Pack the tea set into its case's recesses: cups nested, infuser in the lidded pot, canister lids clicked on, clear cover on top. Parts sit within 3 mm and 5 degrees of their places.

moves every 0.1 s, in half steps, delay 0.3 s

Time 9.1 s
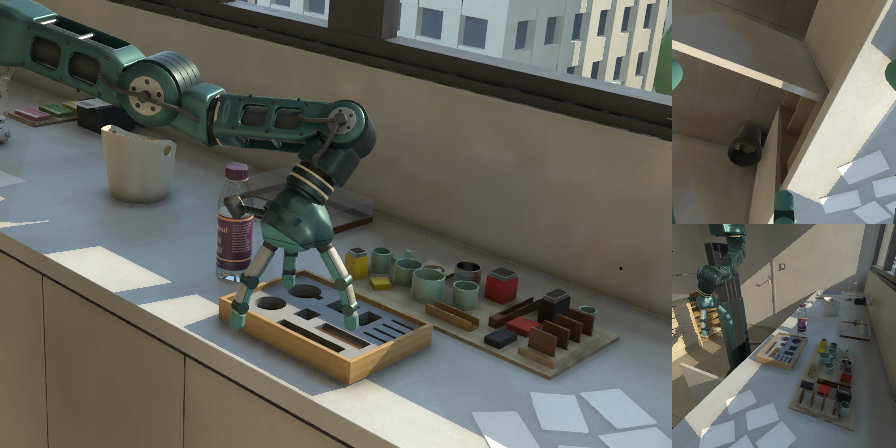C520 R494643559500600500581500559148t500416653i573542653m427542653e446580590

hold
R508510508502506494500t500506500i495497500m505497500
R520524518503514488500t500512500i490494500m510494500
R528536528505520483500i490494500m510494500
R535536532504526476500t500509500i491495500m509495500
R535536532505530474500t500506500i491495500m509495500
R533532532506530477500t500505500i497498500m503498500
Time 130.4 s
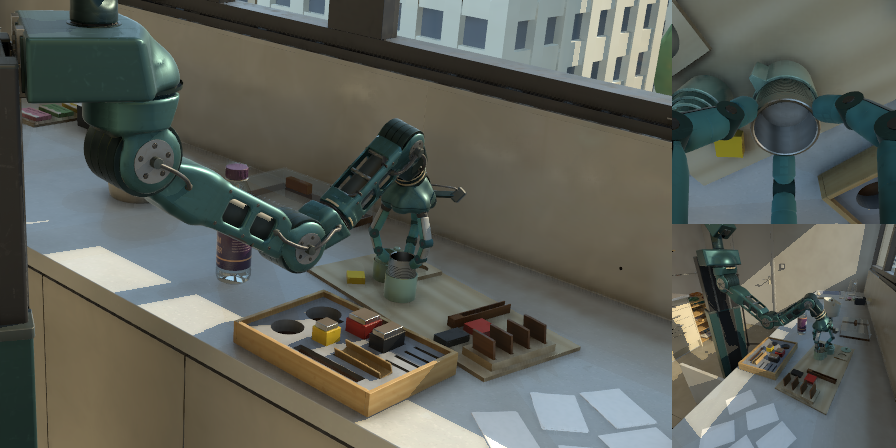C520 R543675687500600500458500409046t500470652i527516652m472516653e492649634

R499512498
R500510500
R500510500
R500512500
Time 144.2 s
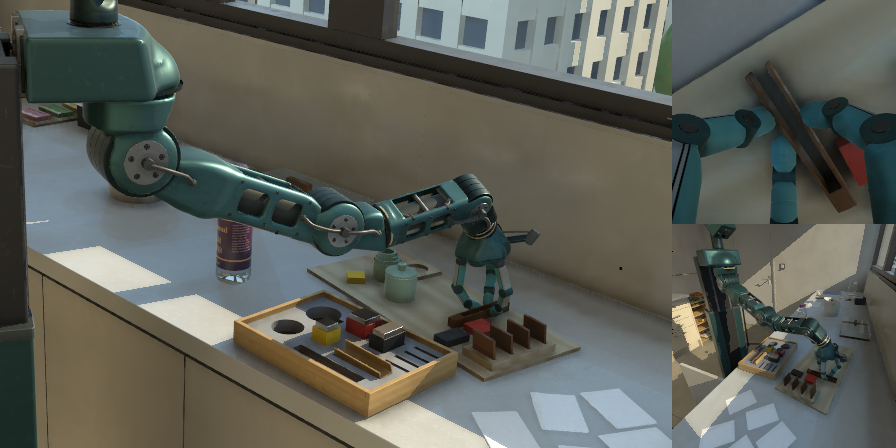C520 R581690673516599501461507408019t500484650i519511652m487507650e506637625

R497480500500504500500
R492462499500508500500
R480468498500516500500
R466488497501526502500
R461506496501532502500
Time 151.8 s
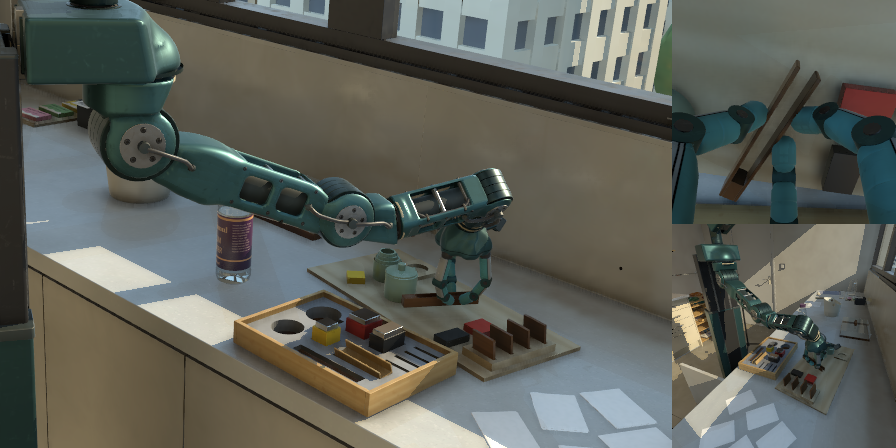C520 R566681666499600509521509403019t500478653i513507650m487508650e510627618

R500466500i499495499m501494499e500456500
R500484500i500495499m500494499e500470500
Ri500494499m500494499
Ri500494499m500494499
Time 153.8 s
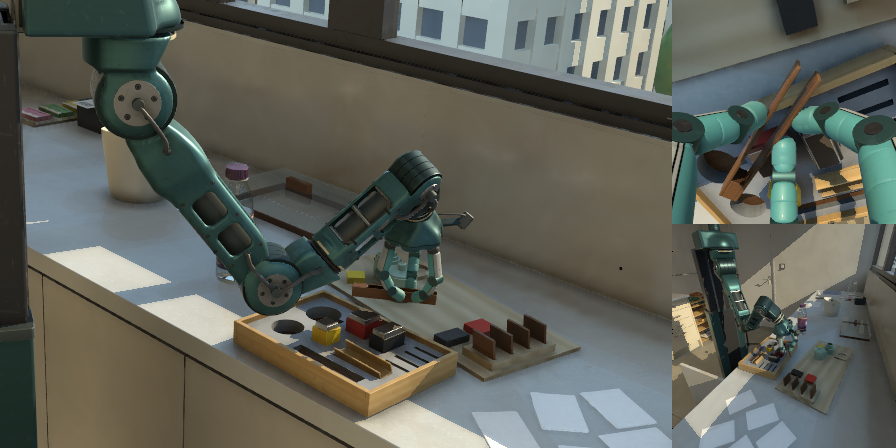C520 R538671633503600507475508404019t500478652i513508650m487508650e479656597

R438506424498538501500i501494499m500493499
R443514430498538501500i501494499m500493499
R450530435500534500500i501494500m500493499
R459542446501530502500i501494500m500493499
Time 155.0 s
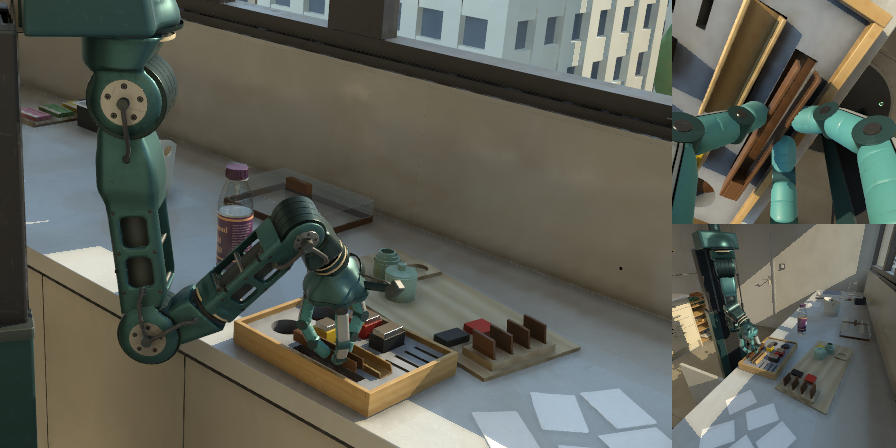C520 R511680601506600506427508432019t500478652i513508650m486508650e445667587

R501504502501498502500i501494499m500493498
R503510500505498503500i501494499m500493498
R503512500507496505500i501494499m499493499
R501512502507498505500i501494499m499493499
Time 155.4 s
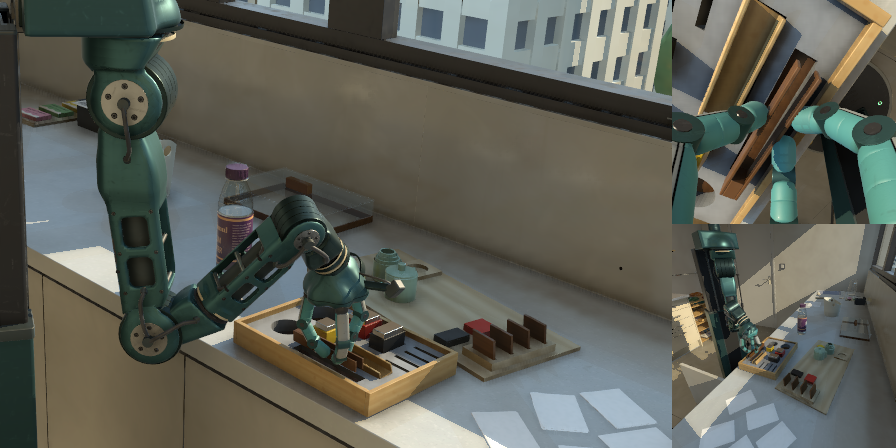C520 R511680601506600506427508432019t500478652i513508650m486508650e445667587

R500510503i501494499m499493499
R498510501i501494499m500493499
R500508500i501494499m500493498
R502506499i501494499m500493498
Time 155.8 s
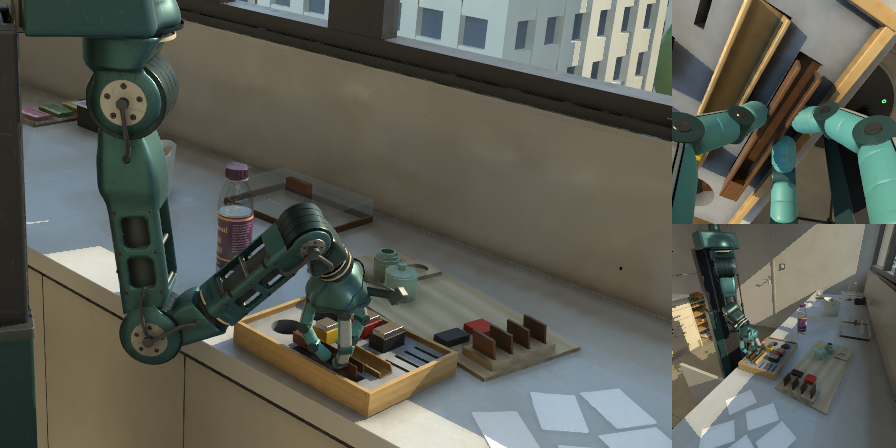C520 R512683601503599510428509431019t500478652i513508650m486508650e445667587

R503502495i501494499m500493498
R505502493i501494499m499494499
R503504497496500495500i501494499m499494499
R500506503492500491500i501494499m499494499
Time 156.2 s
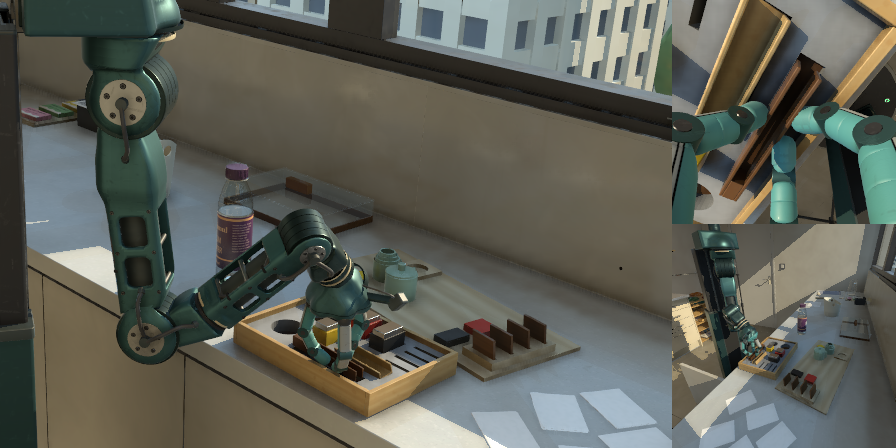C520 R512684601503599510428509431019t500478652i513508650m487508650e444667587

Ri501494499m500493499
R497504503497500497500i501494499m500493499
Ri501494499m500493499
Ri501494499m499493499
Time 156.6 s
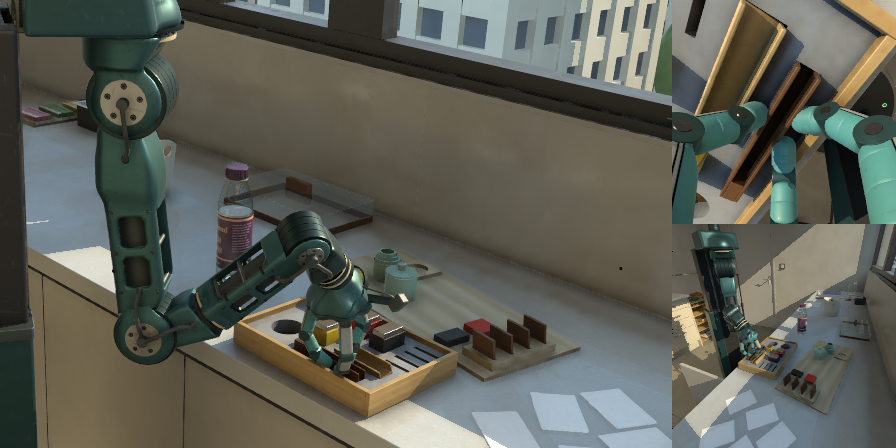C520 R512685601507600507429509431019t500478652i513508650m486508650e442668587

Ri501494499m499494499
Ri501494499m499494499
Rt500510496i500496500m500496500
Rt500503499i500498500m500498500
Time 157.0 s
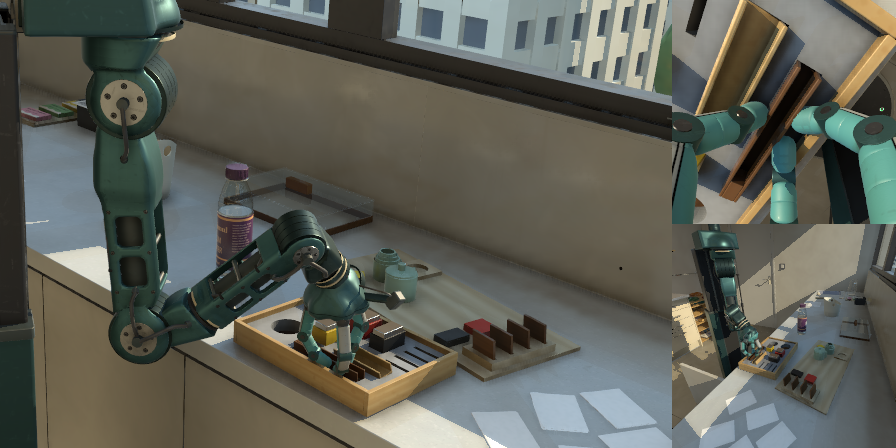C520 R512685601507600506429510431019t500478652i513508650m486508650e442668587

R500500500t500499500i501500500m499500500
Rt500499500i501501500m499501500
R500494500500498500500t500499499i502501500m498501500
R500472503t500498499i503502500m497502500
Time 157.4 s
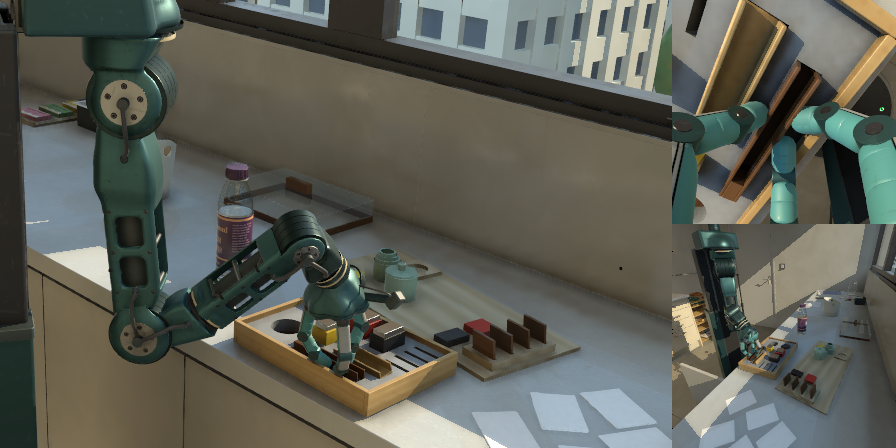C520 R512685601507600506429510431019t500477653i513508650m486508650e442668587

R503450513500496500500t500495499i508505501m493504501
R511448545498488501500t500492500i511506502m490506502
R520456579496478501500t500495500i510506502m491505502
R525468601496474501500i507504502m493504502
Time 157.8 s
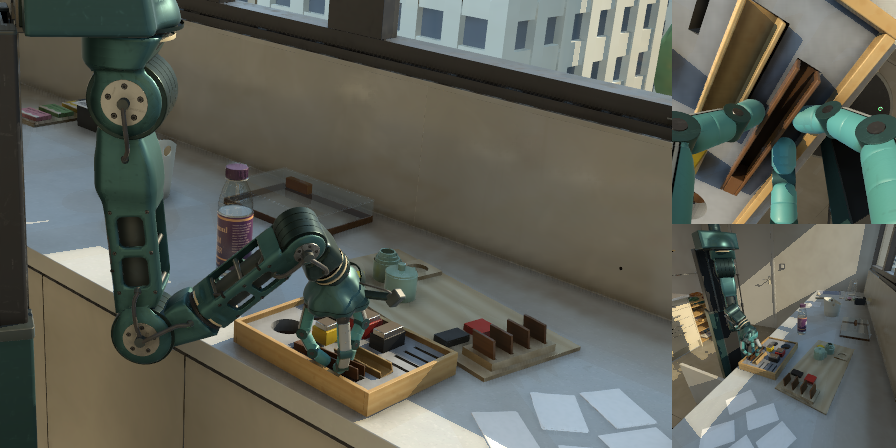C520 R512682602507600506429509430024t500475652i515509650m484509650e446667587

R527480609498474501500
R526488611498474501500
R526494611498476501500
R526496611498480501500
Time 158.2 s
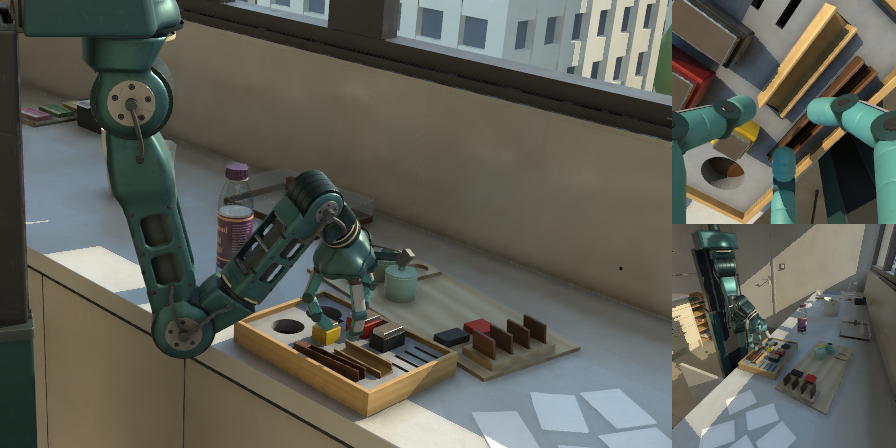C520 R516674615506600504439507421043t500469652i525515652m475514652e457665591

R527496609500482500500
R527496609500484500500
R527496609500486500500
R527498609498488501500
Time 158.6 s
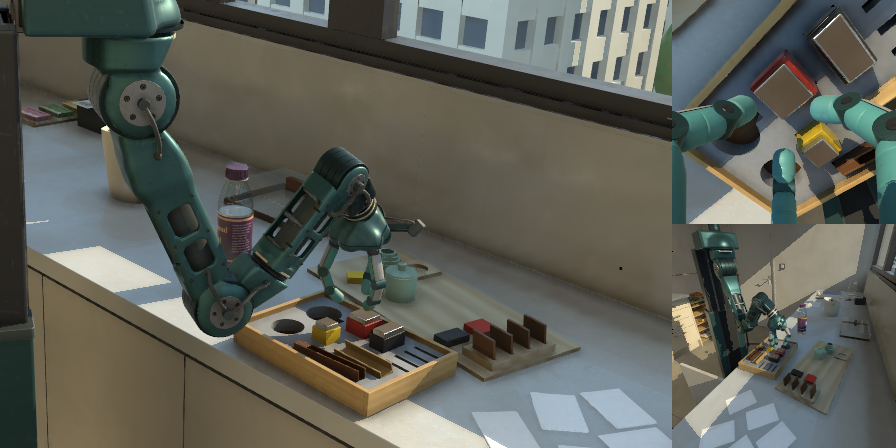C520 R521672639504600503453505412045t500469652i527515652m474515652e467661601

R527498609498488501500
R529496611500490500500
R529496611500492500500
R529498611500492500500
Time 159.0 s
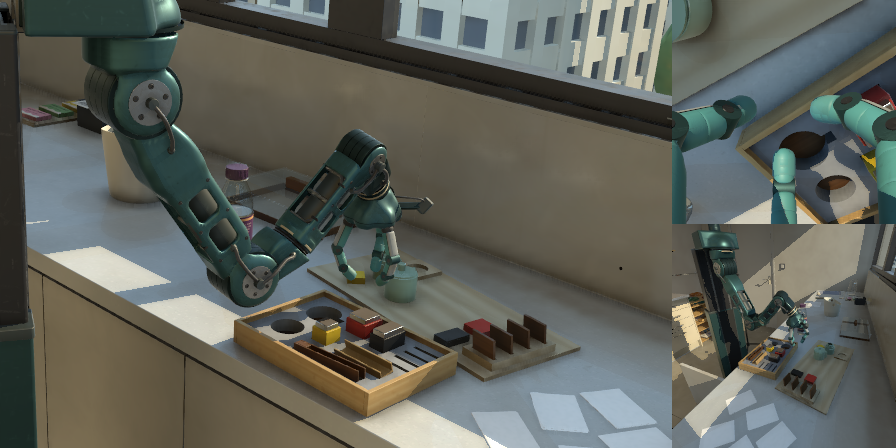C520 R527671662502600502463503407045t500469652i527515652m474515652e476654614

R529500608500492500500
R527508599501494502500
R525516591501496502500
R521520570
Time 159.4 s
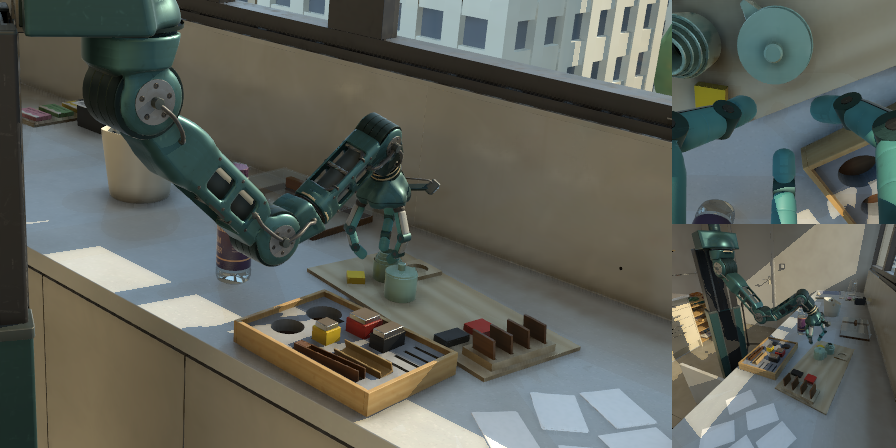C520 R532671685501600500470500405045t500469652i527515652m474515652e482642629

R516518549502498499500
R509512524
hold
hold
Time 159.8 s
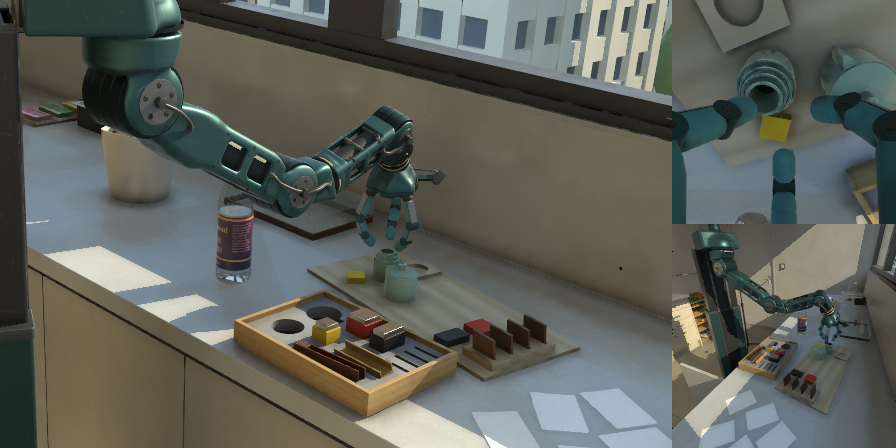C520 R537673705499600499473499404045t500469652i527515652m474515652e487626641

hold
hold
hold
R502502499
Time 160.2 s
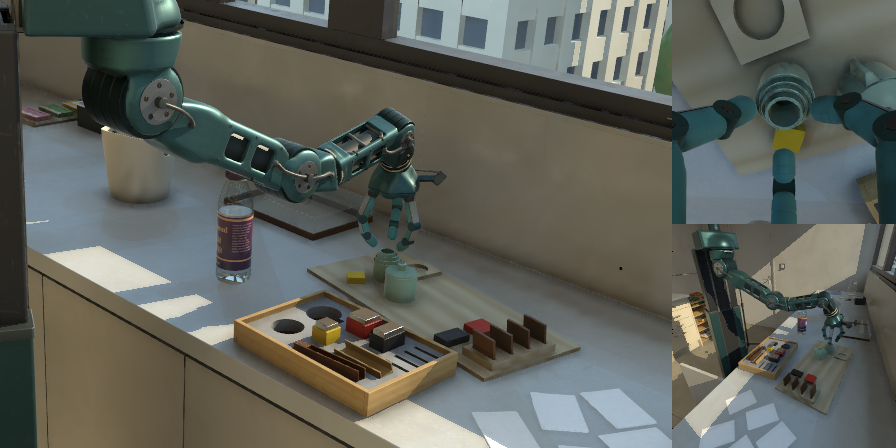C520 R538674708500600500474500403045t500469652i527515652m474515652e488623643

hold
hold
hold
R502520499t500494500i506503500m494504500
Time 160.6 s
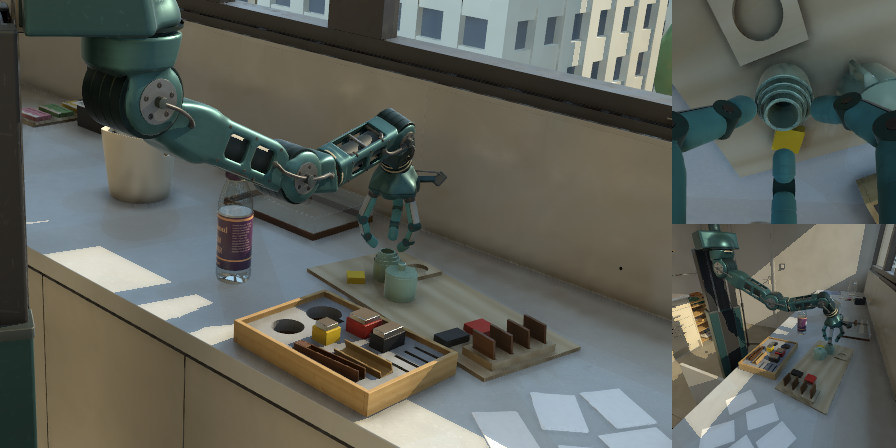C520 R538675707500600500474500403045t500469652i527515652m474515652e488623642

R502538499t500491500i508505500m491505500
R500544500
R501536502
R500528500
R500518500
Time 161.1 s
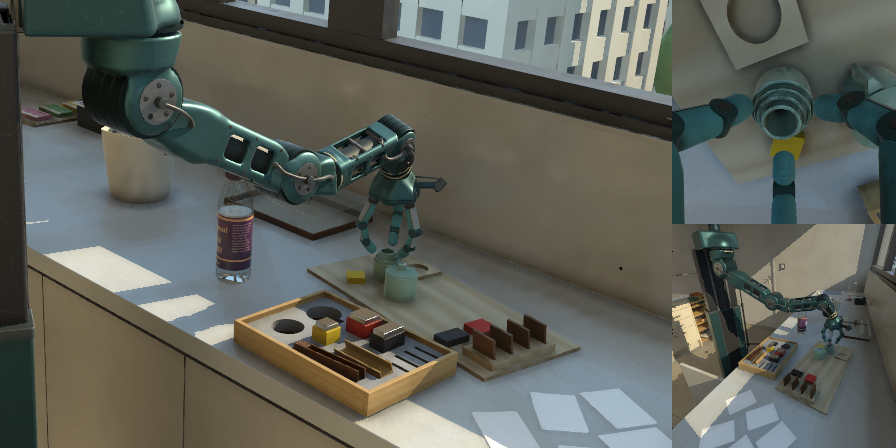C520 R538680707500600500474500403058t500462652i532518652m468518652e488624642

R500510500
hold
hold
hold
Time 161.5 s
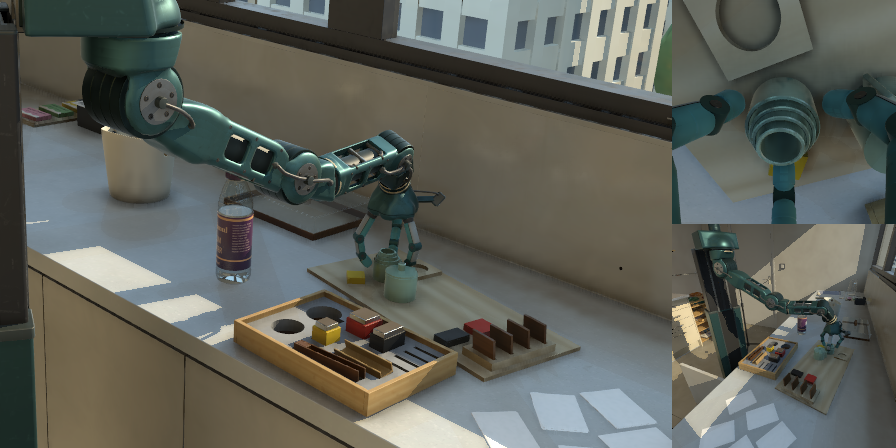C520 R538685707500600500474500403064t500460652i535520652m465520652e488623642

hold
hold
R497500500
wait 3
Rt500505500i495497500m505497500
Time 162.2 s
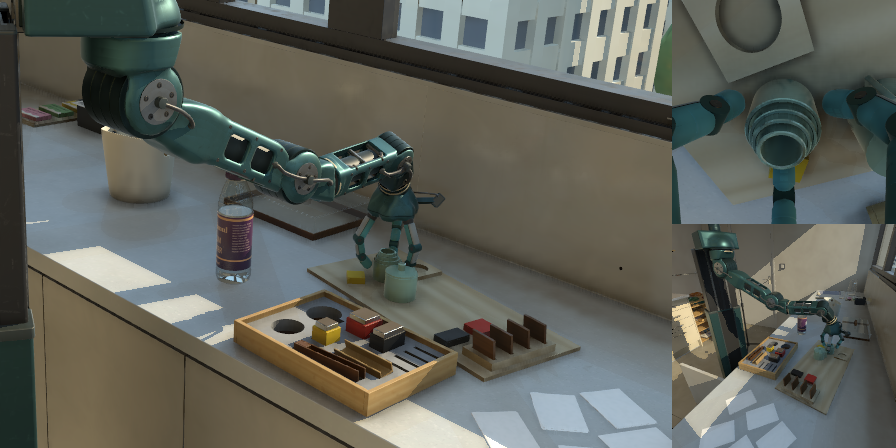C520 R538685707500600500474500403064t500460652i535520652m465520652e488624642

Rt500510500i491495500m509495500
Rt500502500i497498499m503498499
Rt500507498i489494497m510494497
Rt500513496i483490493m516491494
Rt500517495i478488491m521488492
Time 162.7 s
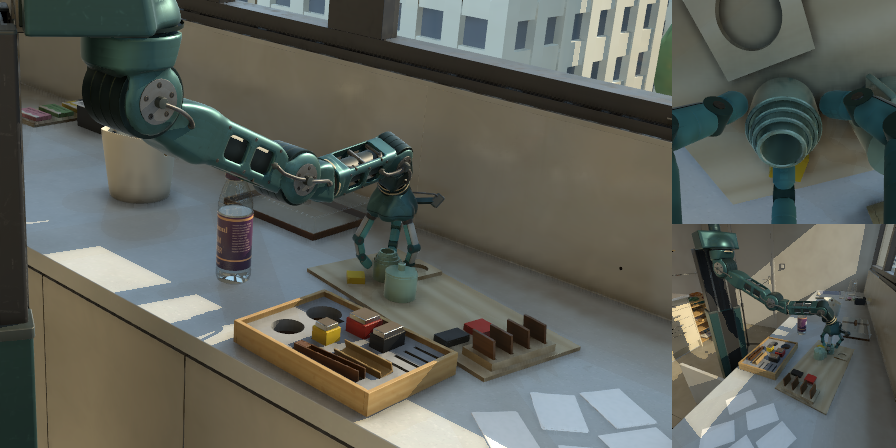C520 R538685707500600500474500403053t500465652i530517653m470517652e488624642

R500498500t500516495
hold
hold
hold
hold
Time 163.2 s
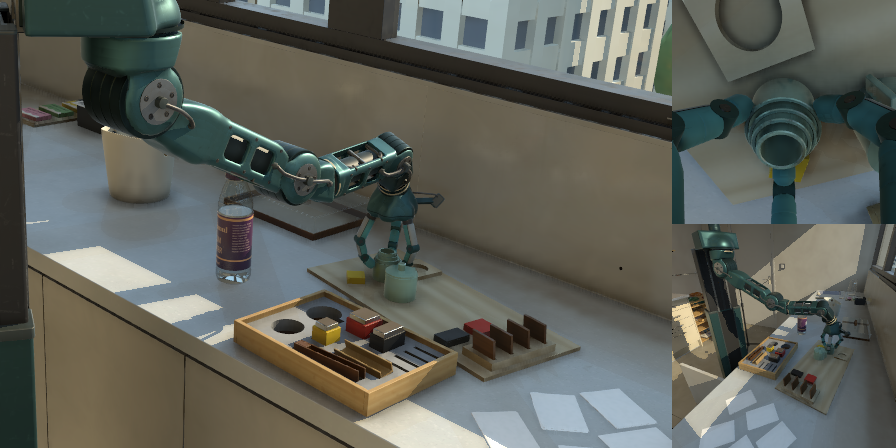C520 R538686707500600500474500403049t500467652i528516652m472516651e488624642

R501496502
hold
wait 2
R496472493
R490446485
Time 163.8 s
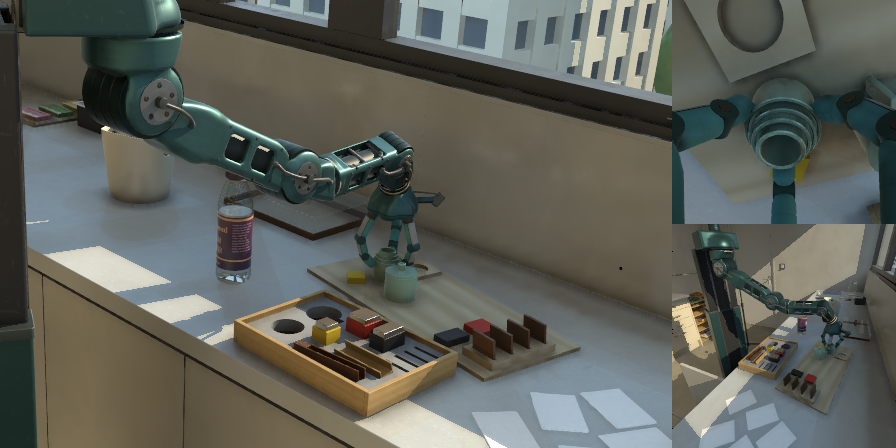C520 R538685708500600500474500403049t500467652i528516652m472516651e488623642

R479430468502496499500
R467428447500494500500
R455442426498492501500
R445462413498492501500
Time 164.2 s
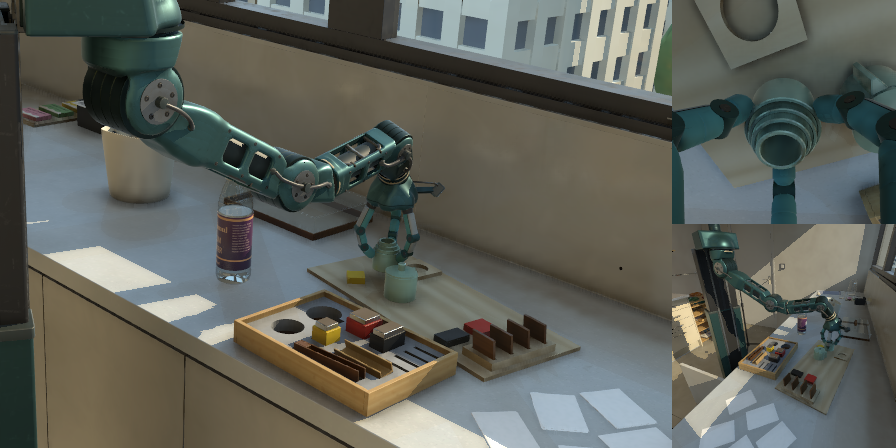C520 R537678706500600500474500403049t500467652i528516652m472516651e487626641

R438488406498492501500
R439502403498490501500
R437510401498490501500
R437510401498492501500
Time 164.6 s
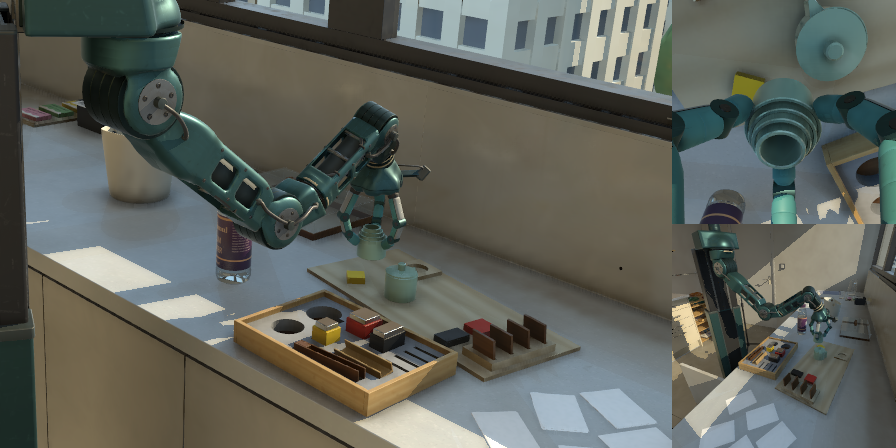C520 R525668688501600501480501402049t500467652i528516652m472516651e480643630

R436512403498492501500
R437512401497492503500
R437512401498492501500
R439512403
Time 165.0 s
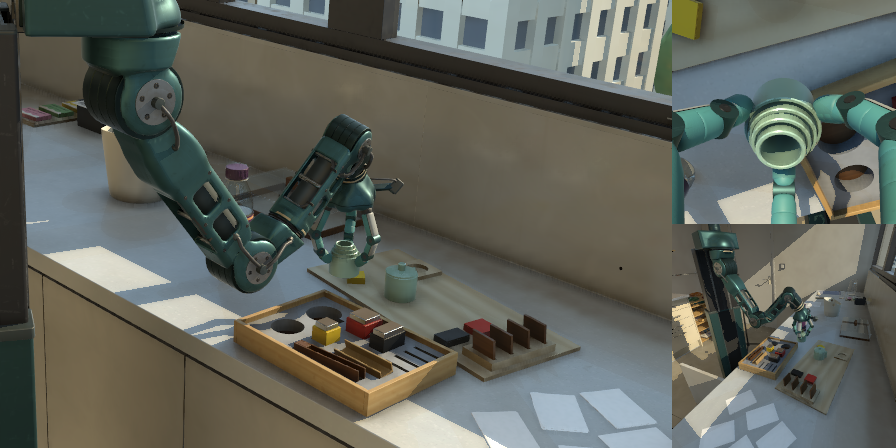C520 R514669670501600501485501401049t500467652i528516652m472516651e473653620

R441516409500496500500
R445520416502496499500
R454520431498496501500
R468516451497498505500
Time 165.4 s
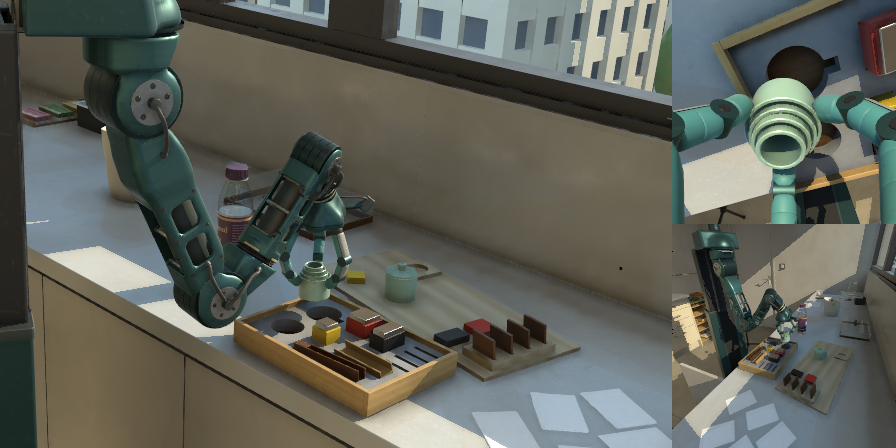C520 R499672647502600501490502401049t500467652i528516652m472516651e460663603

R484510474
hold
hold
hold
